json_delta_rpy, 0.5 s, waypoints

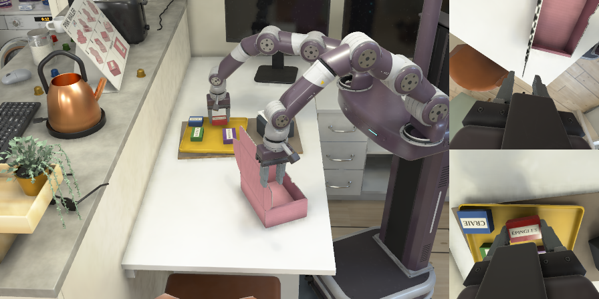R 462 -549 50, -4 -16 -99, -96 27 -1, 64. L 541 148 228, 9 -1 -100, -100 0 -9, 40. Base. Camera 1055 1250 1164, -27 -79 -56, -93 35 -5

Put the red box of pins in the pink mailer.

{"right": {"position": {"x": -3.9, "y": 102.5, "z": 54.7}, "rotation": {"roll": 2.1, "pitch": 0.5, "yaw": 18.3}, "grip": 0.57}, "left": {"position": {"x": -0.9, "y": 1.2, "z": 0.4}}}
